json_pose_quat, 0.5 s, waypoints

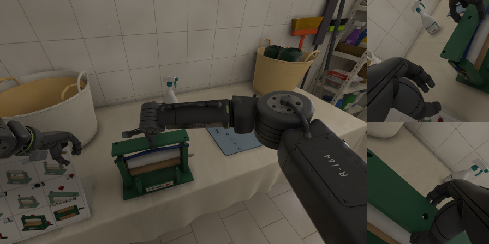R 573 82 221, 0 0 -100, 98 21 0, 52, tips 13 7 105, 20 72 105, 5 72 105, -9 36 47, -19 35 43. L 466 299 281, 1 0 -100, -97 25 -1, 24, tips 12 -21 104, 20 -57 105, 5 -58 105, -9 -33 55, -18 -33 50. Base. Camera 140 -4 660, 77 -6 -63, -7 -100 0
{"right": {"position": [0.573, 0.082, 0.221], "rotation": [0.000, 0.628, 0.778, -0.002], "gripper": 0.052, "thumb": [0.013, 0.007, 0.105], "index": [0.020, 0.072, 0.105], "middle": [0.005, 0.072, 0.105], "ring": [-0.009, 0.036, 0.047], "little": [-0.019, 0.035, 0.043]}, "left": {"position": [0.466, 0.299, 0.281], "rotation": [0.003, -0.612, 0.791, -0.001], "gripper": 0.024, "thumb": [0.012, -0.021, 0.104], "index": [0.020, -0.057, 0.105], "middle": [0.005, -0.058, 0.105], "ring": [-0.009, -0.033, 0.055], "little": [-0.018, -0.033, 0.050]}, "base": [0.000, 0.000, 0.000]}

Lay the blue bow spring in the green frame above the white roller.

{"right": {"position": [0.574, 0.082, 0.218], "gripper": 0.038, "thumb": [0.015, 0.041, 0.098], "index": [0.019, 0.054, 0.103], "middle": [0.005, 0.056, 0.102], "little": [-0.018, 0.035, 0.043]}, "left": {"position": [0.467, 0.299, 0.280], "middle": [0.005, -0.057, 0.105]}}
